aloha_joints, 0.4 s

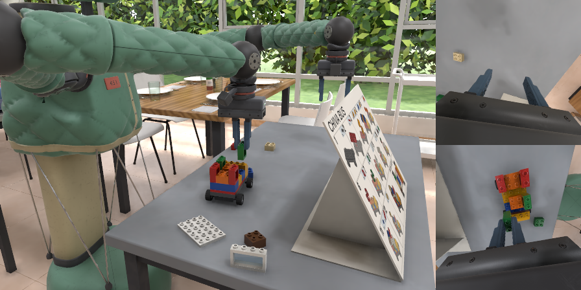R joints 112 57 -112 118 -81 82 -31, 677 -276 872, 0 0 -100, -100 1 0, 14. L joints 98 30 -92 82 -84 93 -39, 896 101 926, 0 0 -100, 100 -4 0, 67. Torso joints 494. Base. Camera 873 -1083 1154, -29 90 -32, 95 30 -2
[1.712, 0.519, -1.601, 1.438, -1.464, 1.616, -0.687, 0.61, 1.956, 0.992, -1.950, 2.063, -1.420, 1.424, -0.540, 0.13, 0.494, 0.000, 0.000, 0.000]

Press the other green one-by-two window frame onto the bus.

[1.712, 0.519, -1.601, 1.438, -1.464, 1.615, -0.688, 0.61, 1.964, 1.034, -1.966, 2.060, -1.429, 1.432, -0.568, 0.07, 0.494, 0.000, 0.000, 0.000]
